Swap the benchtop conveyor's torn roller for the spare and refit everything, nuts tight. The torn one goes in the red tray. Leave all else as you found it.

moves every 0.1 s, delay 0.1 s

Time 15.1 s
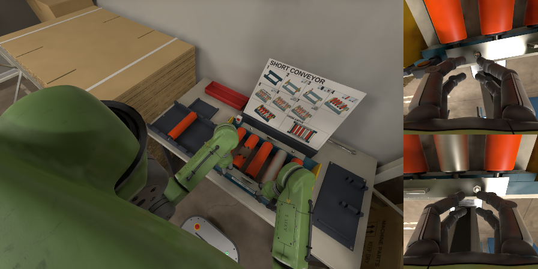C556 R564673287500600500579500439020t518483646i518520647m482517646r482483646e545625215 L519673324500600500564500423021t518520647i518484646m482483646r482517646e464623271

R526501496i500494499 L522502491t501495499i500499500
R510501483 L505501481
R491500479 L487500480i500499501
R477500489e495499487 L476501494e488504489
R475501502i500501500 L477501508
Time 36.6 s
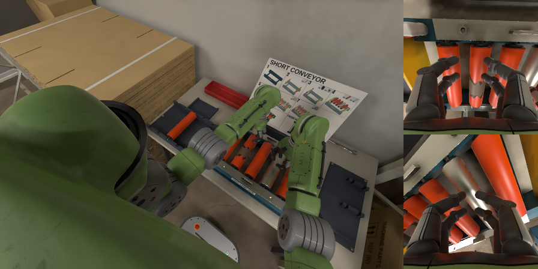C556 R582665324500600501526501404016t518485646i518516646m482515646r482485646e557615251 L557666359500600500579500439048t518532647i518468647m482468647r482532647e501604306

R448500471499539501500 L491500474
R449500472499538501500r500499500 L491501475500499500500
R451501474499536501500m500501500 L492505478
R456502476499533501500 L493509482
R468506482499524501500 L496514488
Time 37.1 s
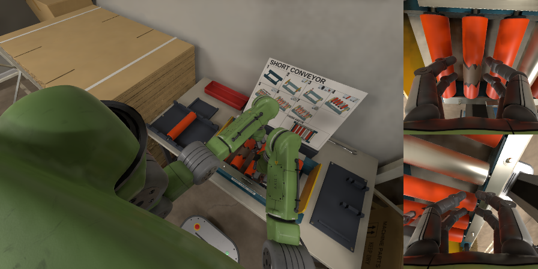C556 R556665310500600501460501408016t518484646i518516646m482515646r482484646e546623236 L553667347500600500580500439053t518534647i518466647m482466647r482534647e494607296

R480510489499515501500 L499518495
R491513495 L500518498
R497514499 L499515499
R499511499500500500500 L499509499
R499506499 L499505499
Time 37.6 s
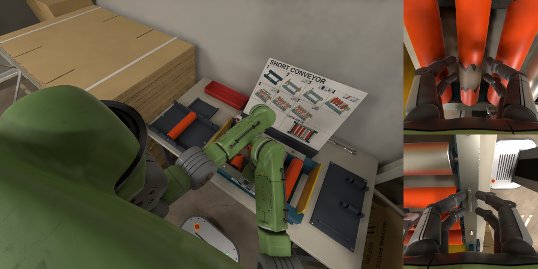C556 R546670305500600500439500421016t518484646i518516646m482516646r482484646e543628231 L552675344500600500580500439053t518534647i518466647m482466647r482534647e492610294

L500501499
hold
hold
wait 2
R500500499499500500500t500503500i500497500m500498500r500502500 L499500499500501500500t500497500i500503500m500503500r500497500
Rt500505500i500495500m500496500r500504500 Lt500491500i500509500m500509500r500492500
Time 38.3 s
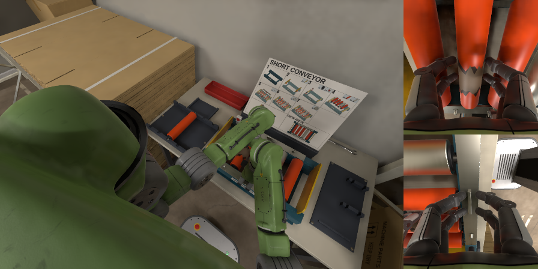C556 R546672305500600501439500421016t518484646i518516646m482516646r482484646e543629230 L552676344500600500580500439053t518534647i518466647m482466647r482534647e492611294

R500499499 Lt500497499i500504499m500505499r500496499
Rt500505500i500495500m500496500r500504500 Lt500488496i500517495m500518495r500483495
Rt500499500i500495500m500496500r500504500 Lt500477492i500532488m500533487r500468488
Rt500499500i500495500m500496500r500504500 Lt500470488i500541482m500541481r500459482
Ri500499500m500496501r500504501 Li500539483
